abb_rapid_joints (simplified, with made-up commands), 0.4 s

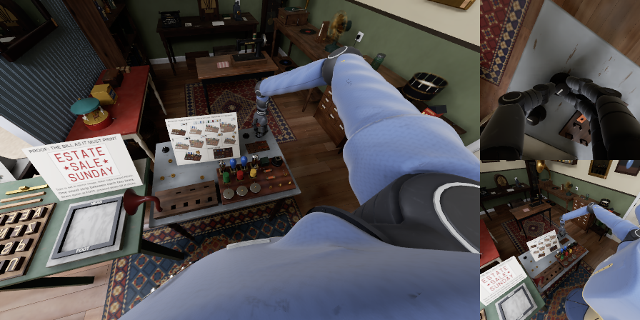R joints 85 37 -125 64 -54 12 -78, 886 -456 29, 0 0 -100, -94 -35 0, 14, tips 0 -18 176, 15 20 178, -15 17 177. Torso joints 859. Base. Head -20 54. Camera 127 -32 888, 54 -20 -82, -34 -94 0
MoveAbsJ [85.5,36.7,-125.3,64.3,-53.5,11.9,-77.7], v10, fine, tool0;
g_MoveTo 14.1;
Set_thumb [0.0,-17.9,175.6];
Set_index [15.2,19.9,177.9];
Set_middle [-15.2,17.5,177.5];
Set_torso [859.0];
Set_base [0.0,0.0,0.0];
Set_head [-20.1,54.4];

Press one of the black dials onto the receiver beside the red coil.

MoveAbsJ [86.3,37.4,-125.0,65.9,-54.1,11.2,-77.0], v30, fine, tool0;
g_MoveTo 0.1;
Set_thumb [0.0,4.7,165.1];
Set_index [15.2,2.5,171.0];
Set_middle [-15.2,-0.1,170.6];
